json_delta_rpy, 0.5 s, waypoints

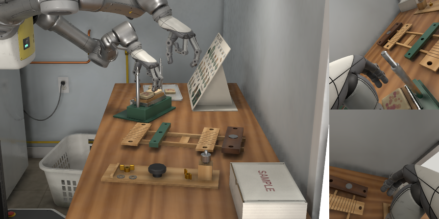R 703 -297 301, 0 0 -100, 86 -51 0, 66, tips 12 10 134, 26 92 136, 7 92 135, -11 44 71. L 574 30 127, 1 0 -100, -87 50 0, 61, tips 12 -12 134, 26 -89 136, 7 -89 135, -11 -45 63. Base. Camera 644 -1862 639, 0 95 -31, 100 0 0

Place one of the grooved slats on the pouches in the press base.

{"right": {"position": {"x": 0.6, "y": -0.7, "z": -0.6}, "thumb": {"thumb_x": -0.1, "thumb_y": 0.3, "thumb_z": 0.0}, "middle": {"middle_x": 0.0, "middle_y": 0.1, "middle_z": 0.0}, "ring": {"ring_x": 0.0, "ring_y": 0.2, "ring_z": -0.4}}, "left": {"position": {"x": 66.3, "y": -58.0, "z": -3.4}, "rotation": {"roll": 0.1, "pitch": 0.3, "yaw": 10.1}, "grip": 0.62, "thumb": {"thumb_x": -0.1, "thumb_y": 0.8, "thumb_z": 0.0}, "index": {"index_x": 0.0, "index_y": -2.1, "index_z": 0.0}, "middle": {"middle_x": 0.0, "middle_y": -2.2, "middle_z": 0.0}, "ring": {"ring_x": 0.0, "ring_y": 1.6, "ring_z": 7.2}}, "base": {"forward": 0.0, "left": 0.2, "turn_left": 0.0}}
